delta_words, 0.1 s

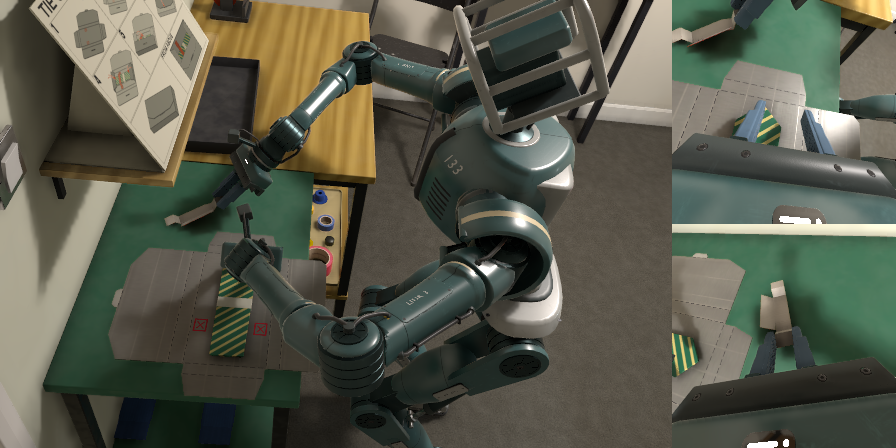R -156 947 994, -65 71 -28, -40 0 92, 23. L -64 941 831, 1 71 70, 100 1 -3, 51. Base. Camera 989, 7 71 70, 99 -10 0

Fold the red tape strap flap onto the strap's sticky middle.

R right 16 up 1 away 18 ccw 10 tipright 1 close 5 L right 9 away 30 tipaway 0 close 7 B500500500
